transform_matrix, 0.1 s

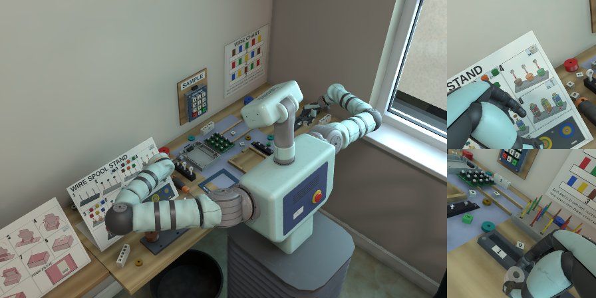R 350 -596 85, -6 30 -95, 98 18 0, 9, tips 13 24 104, 13 54 105, 6 37 56. L 468 181 197, 3 -31 -95, -100 -9 0, 22, tips 13 -15 105, 13 -63 106, 5 -36 63. Base. Camera -566 881 1441, 52 -53 -67, -71 -70 0
right matrix: -0.169 0.984 -0.056 0.350 0.937 0.178 0.301 -0.596 0.306 -0.001 -0.952 0.085; gripper: 0.009; thumb: 0.013 0.024 0.104; index: 0.013 0.054 0.105; middle: 0.006 0.037 0.056
left matrix: 0.081 -0.996 0.026 0.468 -0.948 -0.086 -0.306 0.181 0.307 0.000 -0.952 0.197; gripper: 0.022; thumb: 0.013 -0.015 0.105; index: 0.013 -0.063 0.106; middle: 0.005 -0.036 0.063
base: 0.000 0.000 0.000

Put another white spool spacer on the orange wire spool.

right matrix: -0.170 0.984 -0.053 0.364 0.935 0.178 0.307 -0.577 0.311 0.002 -0.950 0.094; gripper: 0.000; thumb: 0.014 0.033 0.101; index: 0.015 0.046 0.102; middle: 0.006 0.037 0.054
left matrix: 0.083 -0.996 0.025 0.469 -0.948 -0.086 -0.306 0.181 0.307 0.002 -0.952 0.196; thumb: 0.012 -0.015 0.105
